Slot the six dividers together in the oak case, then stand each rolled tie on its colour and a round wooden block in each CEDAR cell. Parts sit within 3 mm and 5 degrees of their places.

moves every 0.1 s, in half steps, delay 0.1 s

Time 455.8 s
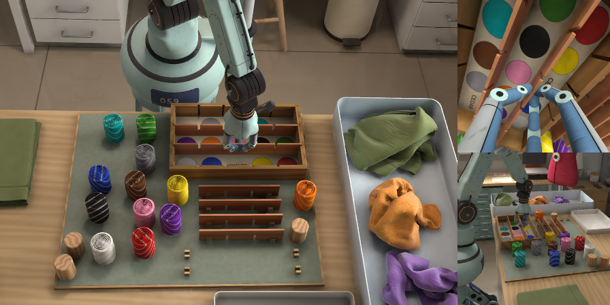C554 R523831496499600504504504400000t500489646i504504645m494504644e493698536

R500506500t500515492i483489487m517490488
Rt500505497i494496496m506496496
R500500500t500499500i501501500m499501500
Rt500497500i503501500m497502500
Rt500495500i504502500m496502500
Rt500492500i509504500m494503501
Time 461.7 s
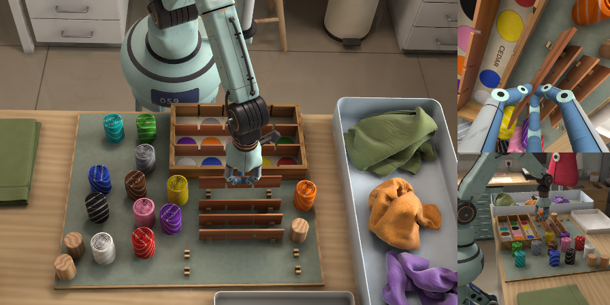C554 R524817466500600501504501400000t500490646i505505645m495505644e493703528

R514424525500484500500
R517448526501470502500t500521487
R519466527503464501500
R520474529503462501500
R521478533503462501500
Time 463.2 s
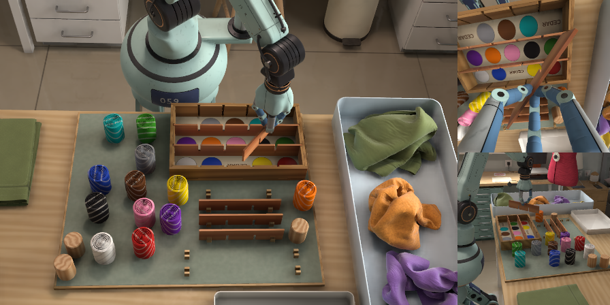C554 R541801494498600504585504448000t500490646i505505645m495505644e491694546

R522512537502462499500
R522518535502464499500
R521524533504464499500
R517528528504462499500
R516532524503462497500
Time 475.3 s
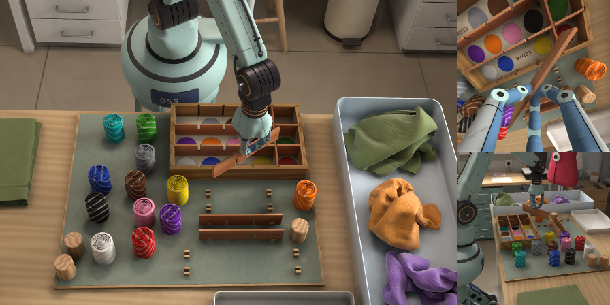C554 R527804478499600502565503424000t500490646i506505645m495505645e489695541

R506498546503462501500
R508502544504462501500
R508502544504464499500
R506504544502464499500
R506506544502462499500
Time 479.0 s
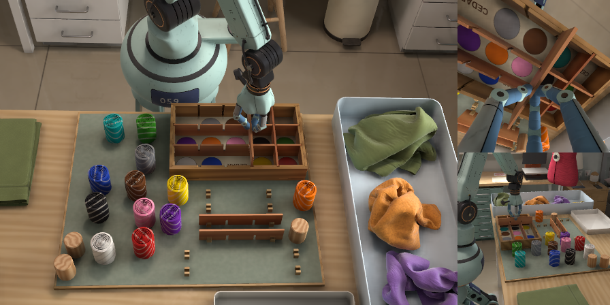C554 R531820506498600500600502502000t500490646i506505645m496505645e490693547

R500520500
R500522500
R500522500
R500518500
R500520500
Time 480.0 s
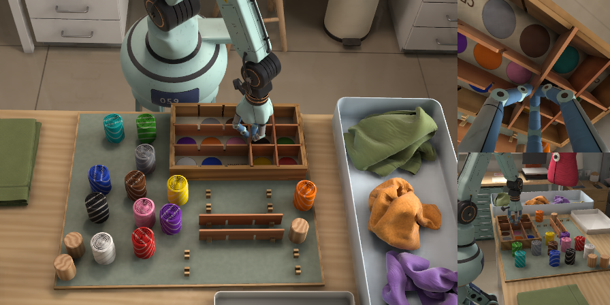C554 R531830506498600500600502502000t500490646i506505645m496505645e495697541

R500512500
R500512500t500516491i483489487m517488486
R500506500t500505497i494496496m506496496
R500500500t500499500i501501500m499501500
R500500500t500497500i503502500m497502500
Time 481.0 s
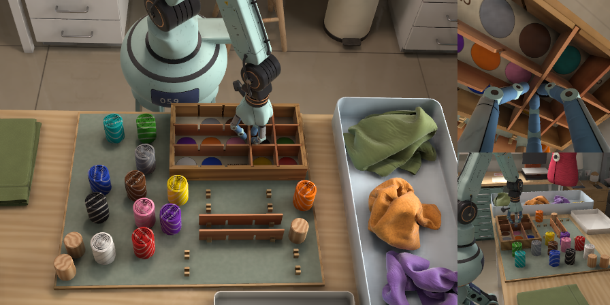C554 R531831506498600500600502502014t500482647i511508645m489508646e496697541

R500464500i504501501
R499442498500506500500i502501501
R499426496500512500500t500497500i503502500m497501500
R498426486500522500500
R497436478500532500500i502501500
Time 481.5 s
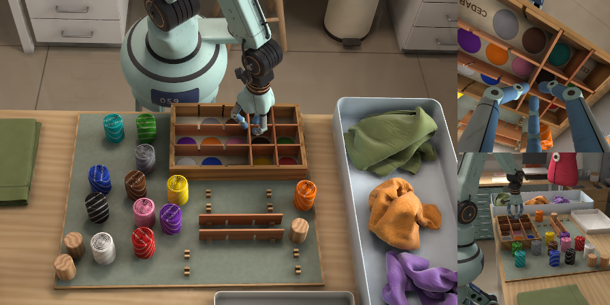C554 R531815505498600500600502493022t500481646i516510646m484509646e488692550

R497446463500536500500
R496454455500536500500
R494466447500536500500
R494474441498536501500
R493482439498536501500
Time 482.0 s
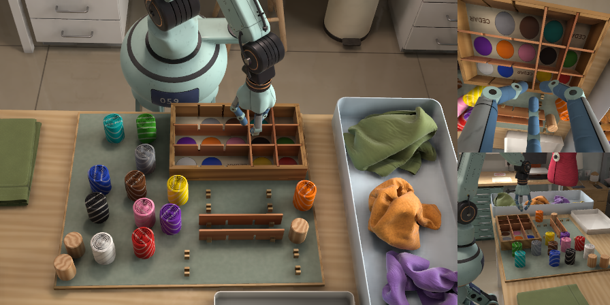C554 R530803492498600500592502460024t500480646i517510646m483510646e487692549

R492488437500538500500
R492494435500536500500
R494498435498536501500
R494500435498536501500
R492500435497536499500
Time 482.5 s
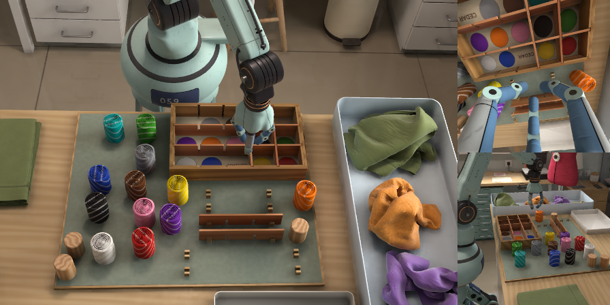C554 R528802475498600501572502431024t500480646i517510646m483510646e490696540

R492502435499538498500
R492506435500536500500
R494510435498536501500
R494514437497536499500
R494522441497536499500
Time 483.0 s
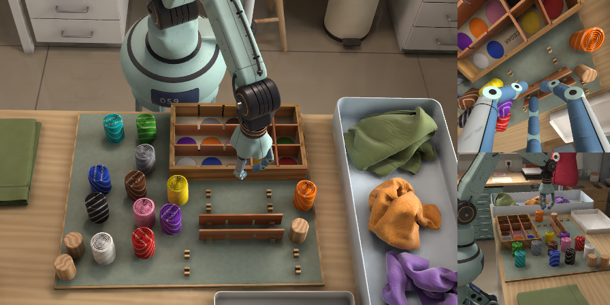C554 R526804457499600501544502410024t500480646i517510646m483510646e493704528

R492530444497536499500
R495540451499536498500
R495548459500536500500
R497556472498532501500
R498560480497528499500
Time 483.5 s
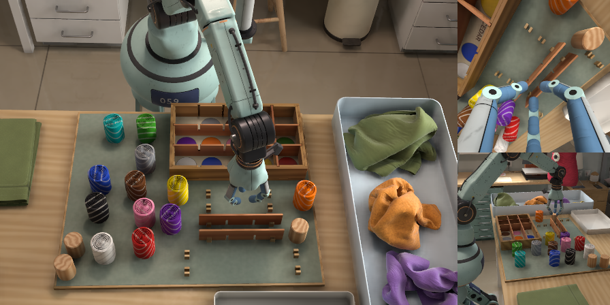C554 R525814445499600501515502401024t500480646i517510646m483510646e495711518

R499548490497518499500
R499532496
R500516500
R500506500500500500500
hold
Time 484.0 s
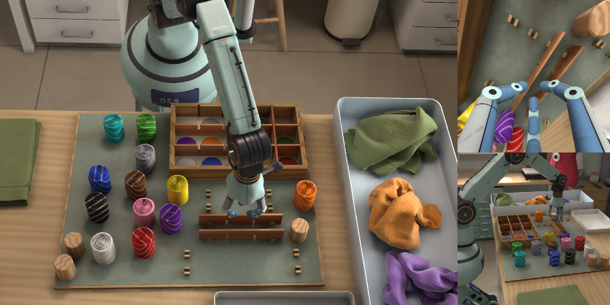C554 R524823443500600501503501400024t500480646i517510646m483510646e496717513

hold
hold
R501512502
R501524502
R500532500
R500532500i499500500
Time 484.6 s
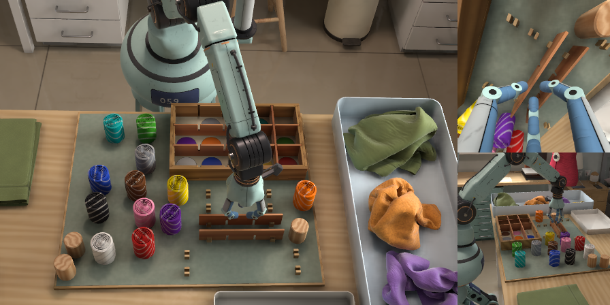C554 R524828443500600501504501400024t500480646i517510646m483510646e497718512

R500528500t500504499i495497498m505497498
R500520500t500504500i496498500m504498500
R500512500t500504500i496498500
Rt500504501i498499501m502499501
Rt500504501i497498501m503498501
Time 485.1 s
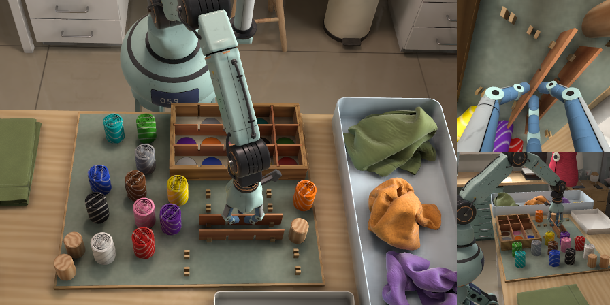C554 R524832444500600501504501400015t500484646i513508646m487508646e497720510

R500500500t500505500i496498500m504498500
Rt500506500i496497500m504498500
Rt500502500i495497500m505497500
Ri495497500m500499500
Rt500500499i495496499
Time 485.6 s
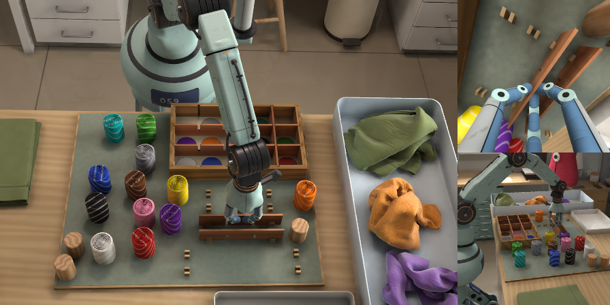C554 R524832444500600501504501400007t500488648i509506648m491506647e497720510

Rt500506497i495496497m505496497
Rt500515492i487491490m516490490
Rt500522488i478486482m524486483
Rt500524486i476484480m524485481
R500498500i477485481m524485481
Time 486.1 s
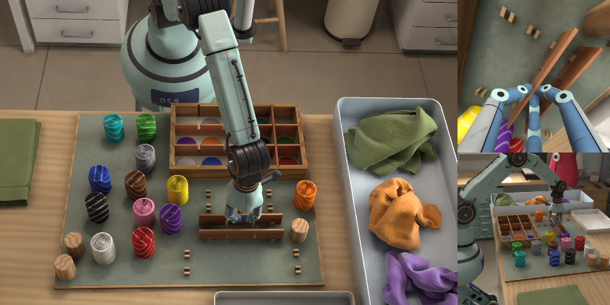C554 R524833444500600501504501400001t500490647i505505646m494505645e497720510

R500486500t500522487m523485481
R500470500i477485480
R500450500
R501432502
R498416513
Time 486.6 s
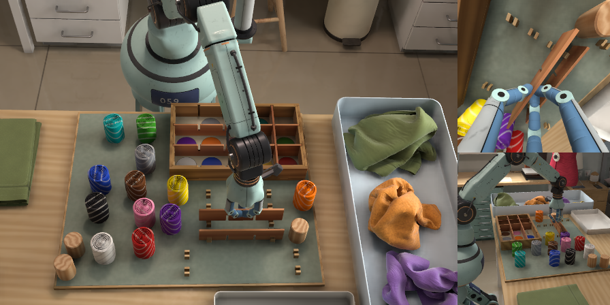C554 R524822444500600500504500400000t500490647i505505646m494505645e496716514

R495408525502496499500
R495422535502484499500
R492444540503470501500
R491462545503464501500
R493472549503462501500
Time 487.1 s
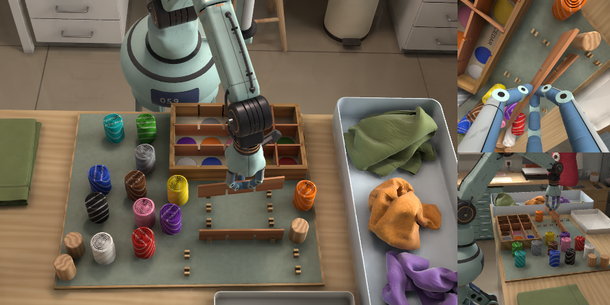C554 R523804453500600501523501403000t500490647i505505646m494505645e492705526

R493480551503462501500
R494486552502462499500
R492490553502464499500
R491494556503464501500
R491498556503462501500
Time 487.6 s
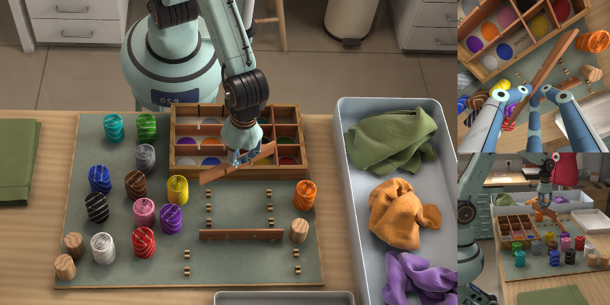C554 R520800468499600502555502417000t500490647i505505646m494505645e488697537

R492500555502462499500
R492500555502462499500
R491500556503462501500
R491500556504462501500
R492502553504464499500
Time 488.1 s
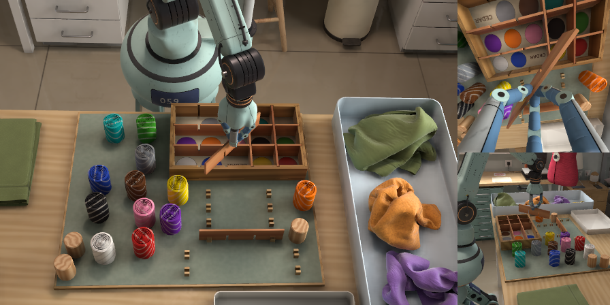C554 R518800483498600503581504442000t500490647i505505646m494505645e484692547

R492506553502464499500
R491510556502462499500
R492514553503462501500
R493520551504462499500
R494526546504462499500
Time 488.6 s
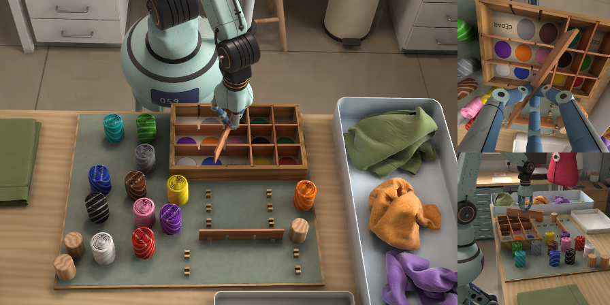C554 R516803498498600505597504474000t500490647i505505646m494505645e481689555

R493534542502464499500
R494544533502466499500
R497548522502470499500
R499540511502482499500
R499526504
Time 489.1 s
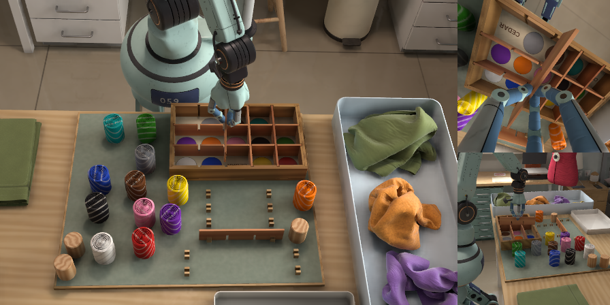C554 R514814505497600506600503502000t500490647i505505646m494505645e482690554

R500512500500498500500
hold
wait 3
R498502501
R496506501501498502500
R498510501
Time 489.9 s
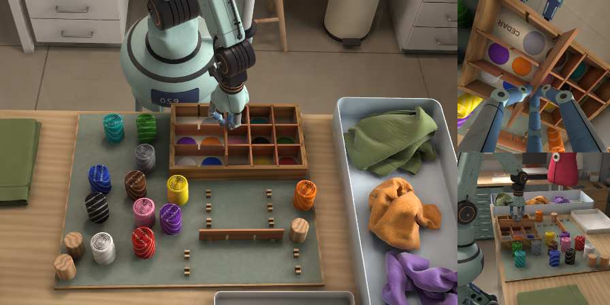C554 R514816506497600506600503504000t500490647i505505646m494505645e483690552

R500510500
R499510498
R501508496497500499500
R501506497494500500500
R501504504490500501500
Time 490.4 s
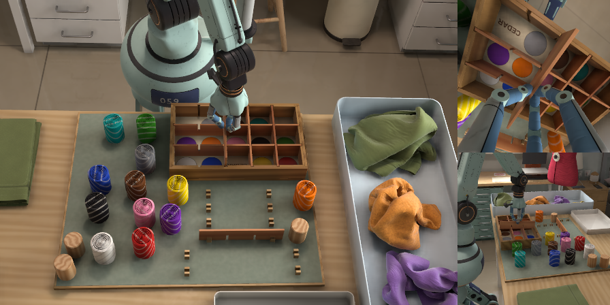C554 R514819505496600505600503504000t500490647i505505646m494505645e484691551

R499504504492500501500
hold
R500502500
hold
hold
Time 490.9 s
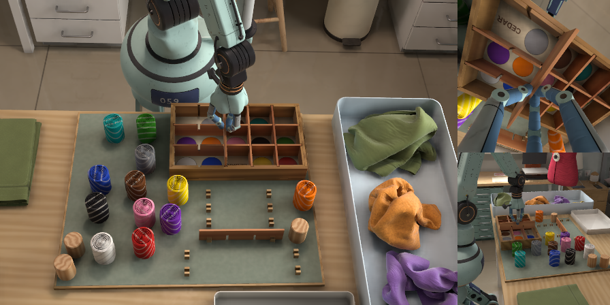C554 R514819506496600500600504504000t500490647i505505646m494505645e483691552

R501508502
R500514500
R500520500
R500522500
R500520500
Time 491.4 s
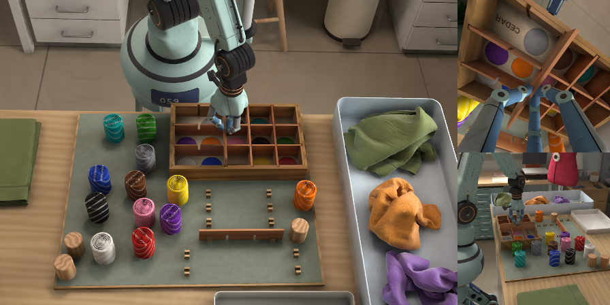C554 R514822506496600500600504504000t500490647i505505645m494505645e485692549

R500518500
R500520500
R500522500
R500522500
R498520501
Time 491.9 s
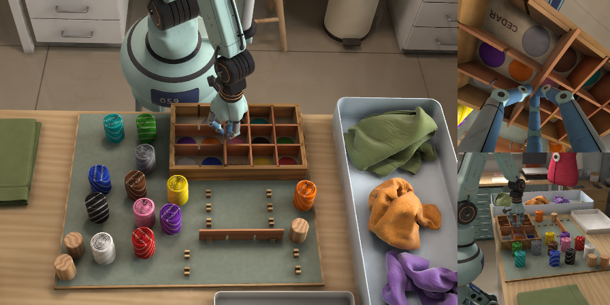C554 R514828506496600500600504504000t500490647i505505645m494505645e487693545

R500516500
R500514500
R500512500
R500510500t500517491i482488487m518488487
R500506500t500506497i494496496m506496496
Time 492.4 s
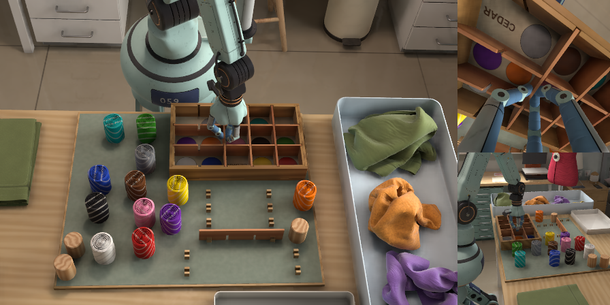C554 R514831506496600500600504504000t500490647i505505645m495505645e488694543

R500500500t500499500i501501500m499500500
R500498500t500497500i503502500m497502500
Rt500495500i504502500m496502500
Rt500494499i507502500m494502500
Ri507502501m494502501
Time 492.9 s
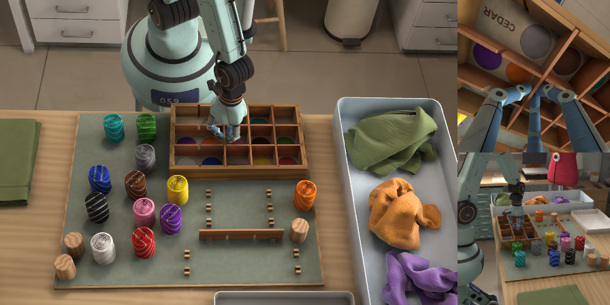C554 R514830506496600500600504504009t500486647i508507646m491507645e488694544

Rt500498500m495501501
Ri505501501
R500498500
R500484500i505500501
R500464500499502498500
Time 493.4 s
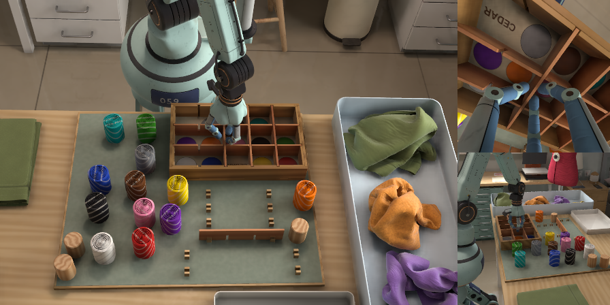C554 R514830506496600500600504504018t500483647i514509646m486508646e488694545

R501442496499506498500i501500500
R500428487500512500500t500497500i501502500m497502500
R503436472501522502500
R507452456500532500500t500498500
R508470445500536500500
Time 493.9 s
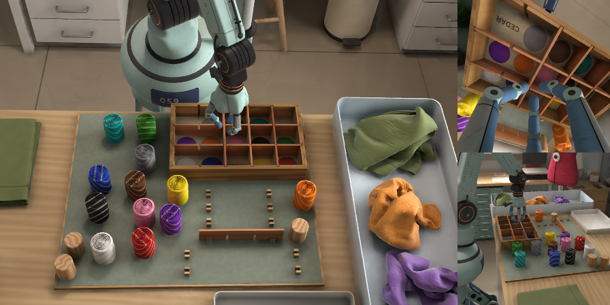C554 R514814501496600500600504491023t500480647i517510647m484510646e482690553

R508480441500536500500
R509486438498536501500
R509492436498538501500
R509496436497538499500
R509498436499538498500
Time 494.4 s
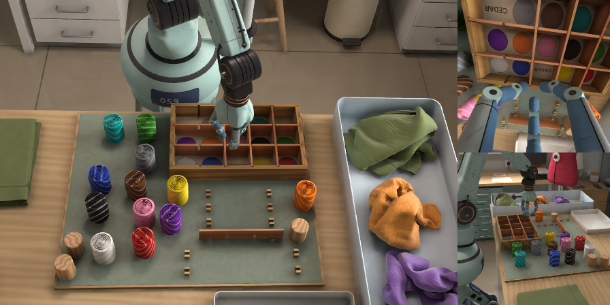C554 R517810485496600501590504457024t500480647i517510647m483510646e486694544

R509500436500536500500
R509502436498536501500
R509502436497536499500
R509500436497536499500
R509500438497536499500
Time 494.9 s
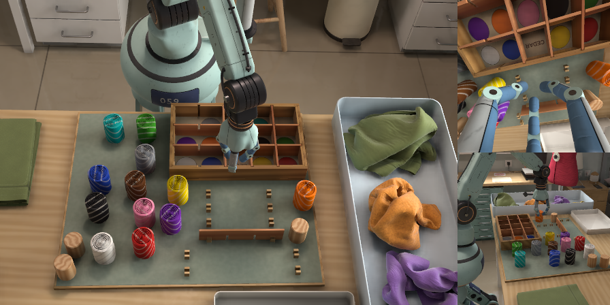C554 R520810467497600501570503429024t500480647i517510647m483510646e490700532

R509500436497536499500
R509502436499538498500
R509504436499538498500
R511506436497536499500
R509510436498536501500
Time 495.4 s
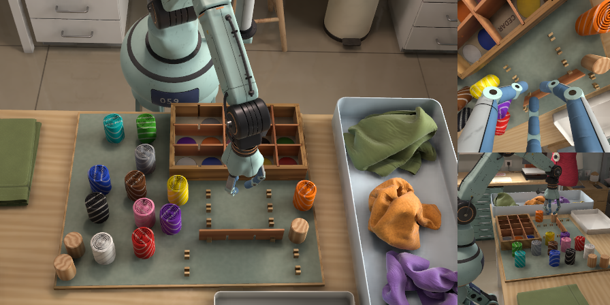C554 R522810450499600502541502409024t500480647i517510647m483510646e494709520

R508518439497536499500
R509526443497536499500
R507538451499534498500
R507548462499528498500
R503544478497518499500
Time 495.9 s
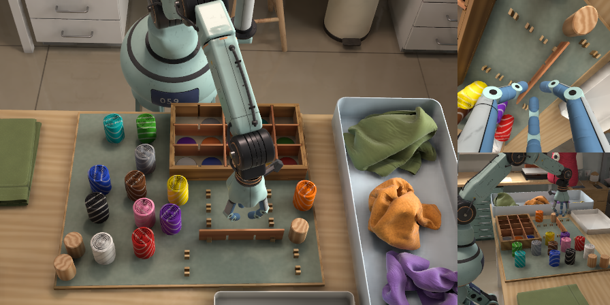C554 R524818435500600502509502400024t500480647i517510647m483510646e497722508

R499530492
R498516501
R500506500
R500500500500500500500
hold
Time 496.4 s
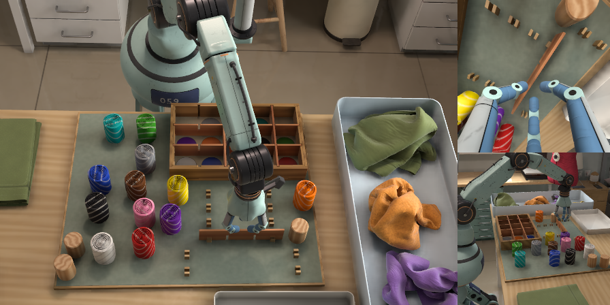C554 R525823433500600501503501400024t500480647i517510647m483510646e497724507

R500500500
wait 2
R500512500
R500524500
R500530500
R500530500t500501500i499499500m500499500
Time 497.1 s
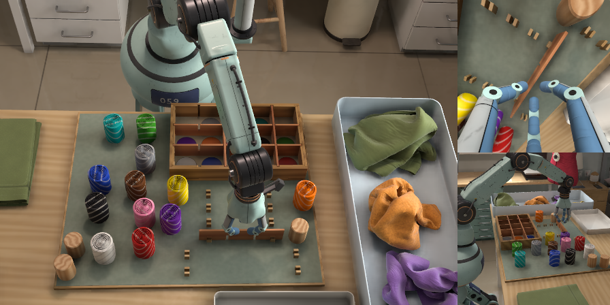C554 R525828433500600501503501400024t500480647i517510647m483510646e498726505

R500528500t500504498i495497498m504497498
R500522500t500505500i496497500m504498500
R500512500t500505500i496497500
R500504500i497498501m502499501
Rt500504500i496498500m503498500
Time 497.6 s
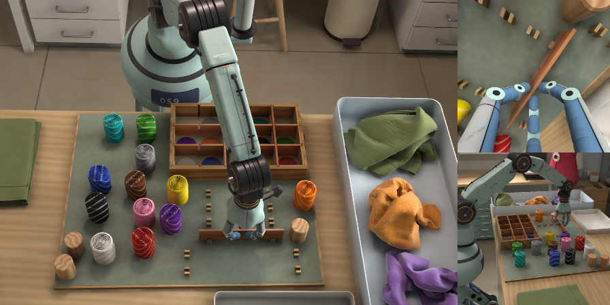C554 R525832433500600501503501400014t500486646i513507647m486508646e498728504

Rt500505500i496498500m504498500
Ri495497500m504498500
Rt500499500i500499500m504498500
Rm504497500
Ri501500499m504497500
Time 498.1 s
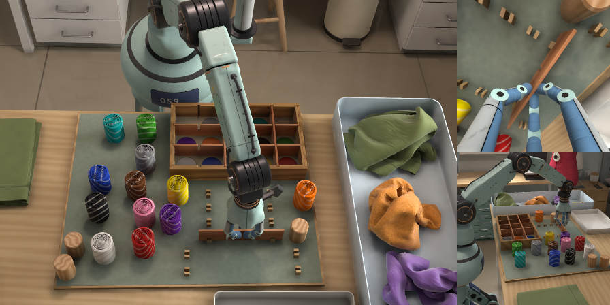C554 R525832433500600501503501400008t500487647i510506647m491506647e498728504

Rm504497500
Rt500501499i499499499
Rt500510496i489493494m510493493
Rt500517491i480488487m518488486
R500498500t500522487i475486481m523485479
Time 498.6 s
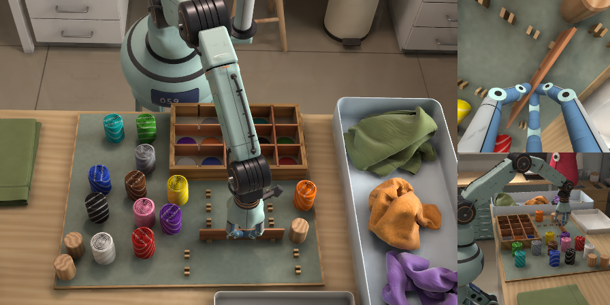C554 R525832433500600501503501400002t500488646i507504645m495504646e498728504

R500486500m523486480
R500470500
R499450503
R497434505
R493420517500496500500
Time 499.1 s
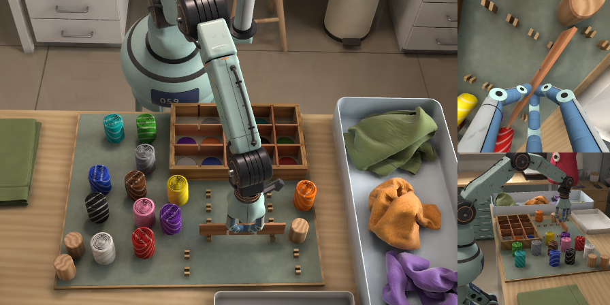C554 R524822433500600501503501400000t500489646i506504645m496504645e497723507

R488416533501490502500
R483432545501478502500
R481452550503468501500
R479470553503464501500
R480480555503462501500
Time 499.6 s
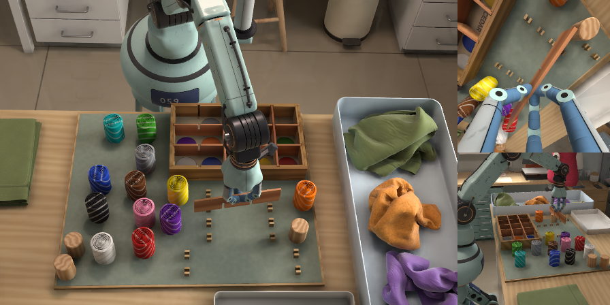C554 R520806445499600501526501403000t500489646i506504645m496504645e492709520

R479486559503462501500
R478490562503462501500
R477494560504464499500
R477498560504464499500
R477500560503462501500
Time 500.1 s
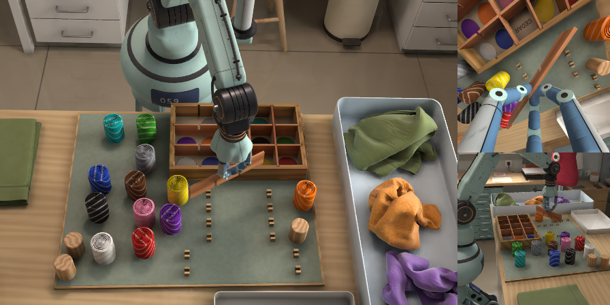C554 R514804461499600502558502418000t500489646i506504645m496504645e488700532

R477500560503462501500
R477500560503462501500
R477500560503464501500
R477500560504464499500
R477498560504462499500
